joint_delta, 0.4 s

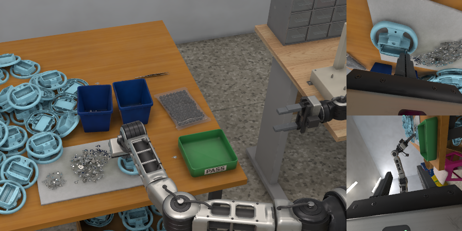R joints 74 31 -85 85 -7 36 -7, 490 73 134, 0 100 0, 0 0 -100, 60. L joints 82 71 -78 67 89 -63 -6, 553 539 49, 50 -1 -87, 1 100 0, 1. Torso joints 218. Camera -650 806 1304, 71 -24 -66, -30 -95 3

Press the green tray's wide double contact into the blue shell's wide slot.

L504510473593351513592499
